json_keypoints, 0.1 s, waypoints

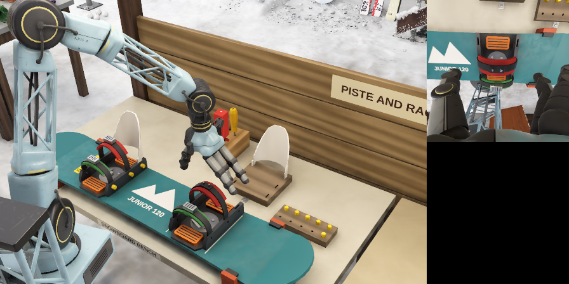R 469 -287 243, 1 -1 -100, -29 -96 0, 152, tips 0 -92 176, 30 124 157, 0 90 178, -30 125 157. Base. Camera -652 -810 1239, 75 33 -58, 36 -93 -6
{"arm": {"points": [467.6, -285.8, 362.9, 494.3, -204.5, 242.5, 443.5, -369.1, 243.3], "thumb": [0.0, -91.8, 175.9], "index": [30.3, 124.5, 157.1], "middle": [0.0, 90.2, 178.0], "ring": [-30.3, 124.5, 156.6]}, "base": [0.0, 0.0, 0.000]}

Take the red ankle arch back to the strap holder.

{"arm": {"points": [468.8, -286.4, 339.8, 493.6, -204.2, 219.6, 444.0, -369.2, 220.0], "thumb": [0.0, -91.4, 175.8], "index": [30.3, 124.4, 157.2], "middle": [0.0, 90.1, 178.1], "ring": [-30.3, 124.1, 157.1]}}
